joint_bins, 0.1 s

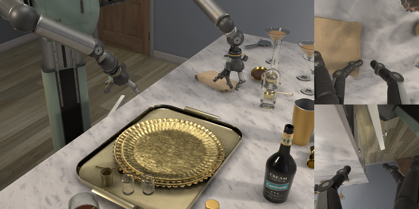R joints 99 4 -122 98 -23 23 -16, 370 172 54, -36 51 -78, -87 -49 9, 78, tips 0 -49 145, 23 103 129, 0 47 147, -23 102 129. L joints -62 130 7 66 -30 34 -53, 551 642 31, 10 2 -99, 97 21 10, 17, tips 0 18 145, 23 -103 129, 0 -16 147, -23 -103 129. Torso joints 813. Camera 1801 -417 861, -77 40 -50, 46 89 0

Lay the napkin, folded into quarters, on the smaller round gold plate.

128 128 128 128 128 128 128 160 128 128 128 128 128 128 128 128 128 128 128 128 128 128 128 128 128 128 128 35 128 128 128 128 128 128 128 128 128 128 128 128 128
